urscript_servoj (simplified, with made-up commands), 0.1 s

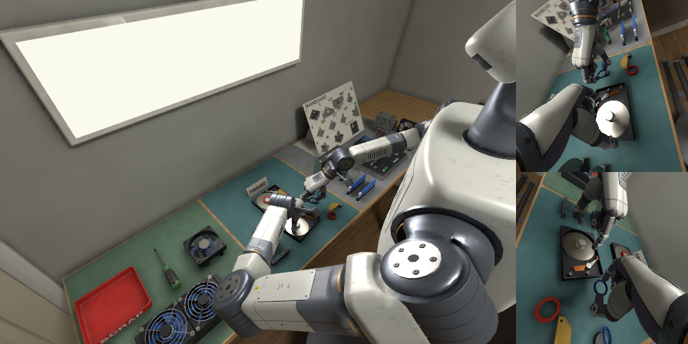R joints 1 60 -37 112 53 -37 -9, 398 -244 42, 1 1 -100, 70 71 1, 16, tips 17 25 107, 17 67 108, 6 45 63, -10 43 56, -22 42 51. L joints 49 18 -87 94 56 -46 1, 398 -103 63, -9 -2 -100, -24 97 0, 56, tips 15 2 125, 15 -95 125, 6 -43 75, -10 -40 66, -21 -39 60. Torso joints 839. Base. Camera 161 446 837, 45 -60 -66, -82 -57 -4
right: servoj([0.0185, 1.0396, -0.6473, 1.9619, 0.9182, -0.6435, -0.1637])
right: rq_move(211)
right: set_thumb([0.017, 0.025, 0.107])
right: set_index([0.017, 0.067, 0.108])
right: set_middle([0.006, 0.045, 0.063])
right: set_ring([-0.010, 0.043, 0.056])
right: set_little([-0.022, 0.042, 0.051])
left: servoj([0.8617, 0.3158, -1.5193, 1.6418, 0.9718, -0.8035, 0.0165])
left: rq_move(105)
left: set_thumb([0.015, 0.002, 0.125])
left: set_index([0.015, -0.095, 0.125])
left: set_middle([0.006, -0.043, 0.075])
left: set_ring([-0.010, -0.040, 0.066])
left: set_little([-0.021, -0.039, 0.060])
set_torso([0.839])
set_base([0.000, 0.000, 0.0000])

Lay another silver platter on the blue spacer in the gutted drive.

right: servoj([0.0200, 1.0205, -0.6479, 1.9698, 0.8884, -0.6612, -0.1439])
right: rq_move(252)
right: set_thumb([0.017, 0.036, 0.102])
right: set_index([0.019, 0.054, 0.102])
right: set_ring([-0.011, 0.043, 0.056])
right: set_little([-0.022, 0.041, 0.051])
left: servoj([0.8450, 0.3908, -1.5698, 1.8390, 0.6419, -0.8457, 0.0671])
left: rq_move(104)
left: set_thumb([0.016, 0.002, 0.125])
left: set_index([0.015, -0.096, 0.126])
set_base([0.000, 0.000, 0.0001])
